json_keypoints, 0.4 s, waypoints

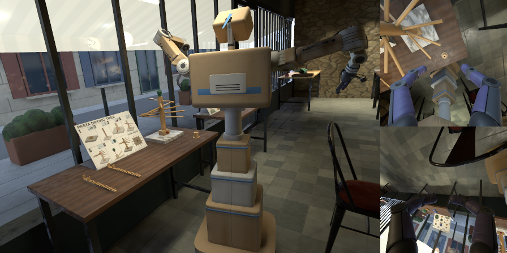R 243 -587 337, 53 16 -84, -72 60 -34, 23, tips 0 -20 130, 0 19 130. L 333 424 404, 0 0 -100, 80 -59 0, 70, tips 0 44 145, 0 -43 145. Base. Camera -1306 -246 582, 89 36 -28, 35 -93 -8
{"right": {"points": [180.3, -605.8, 437.2, 258.9, -599.8, 344.3, 228.0, -574.3, 329.6], "thumb": [0.0, -20.1, 130.0], "index": [0.0, 19.2, 130.4]}, "left": {"points": [333.4, 424.1, 524.3, 369.5, 397.1, 404.3, 297.2, 450.7, 404.2], "thumb": [0.0, 43.6, 144.9], "index": [0.0, -43.0, 145.1]}, "base": [0.0, 0.0, 0.000]}

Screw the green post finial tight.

{"right": {"points": [180.7, -606.0, 437.1, 259.2, -600.0, 344.1, 228.4, -574.6, 329.4], "thumb": [0.0, -20.7, 129.7], "index": [0.0, 19.2, 130.5]}, "left": {"points": [333.5, 426.6, 524.3, 369.8, 399.4, 404.4, 297.3, 453.2, 404.2], "index": [0.0, -43.3, 145.1]}}
